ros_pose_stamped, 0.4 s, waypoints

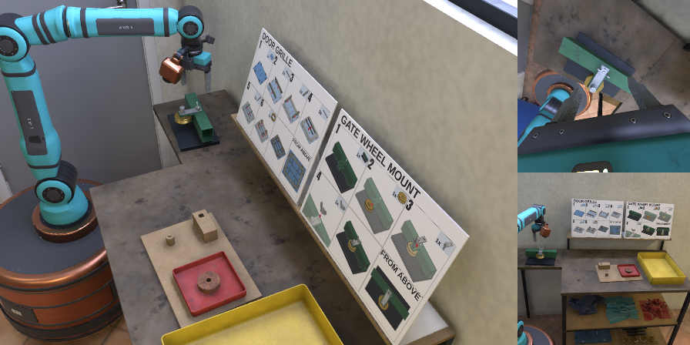R 595 -156 190, 0 0 -100, 67 -74 0, 83. Base. Camera 176 -1670 1123, 30 70 -65, 92 -39 0
pose: {position: {x: 0.5947, y: -0.1558, z: 0.1898}, orientation: {x: 0.933, y: 0.359, z: 0.000, w: 0.001}}
gripper: {position: 0.0834}
base: {forward: 0.0000, left: 0.0000, turn_left: 0.000}

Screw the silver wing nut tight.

pose: {position: {x: 0.5947, y: -0.1558, z: 0.2118}, orientation: {x: 0.932, y: 0.363, z: 0.001, w: 0.000}}
gripper: {position: 0.1100}
base: {forward: 0.0001, left: -0.0005, turn_left: 0.000}
